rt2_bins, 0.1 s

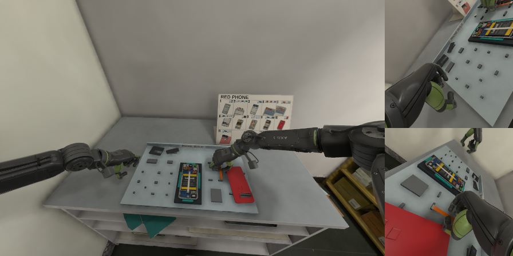R 483 -98 17, 0 0 -100, -1 100 0, 5, tips 17 32 106, 18 62 108, 6 44 74, -10 40 66, -22 39 59. L 419 299 70, 1 0 -100, -90 44 -1, 18, tips 17 -24 106, 17 -70 107, 6 -43 74, -10 -40 66, -21 -39 59. Base. Camera 109 7 560, 79 6 -61, 7 -100 0

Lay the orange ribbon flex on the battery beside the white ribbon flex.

0 128 128 127 128 128 128 241 128 128 128 128 128 128 128 128 128 128 128 128 128 128 128 128 128 128 128 128 128 205 128 128 128 128 128 128 128 128 128 128 128 128 128 128 128 128 128 128
